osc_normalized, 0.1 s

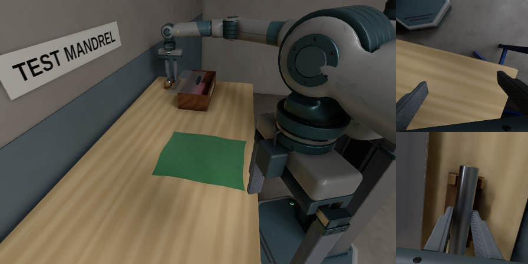R 558 -765 46, 0 0 -100, 92 -38 -1, 32. L 498 313 210, 0 0 -100, 0 100 0, 128. Base. Camera 654 477 519, -17 -80 -58, -98 20 0

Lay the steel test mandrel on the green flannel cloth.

[-0.020, 0.022, 0.132, -0.007, -0.003, 0.001, 1.00, 0.000, 0.000, 0.000, 0.000, 0.000, 0.000, -1.00, 0.000, 0.000, 0.000]
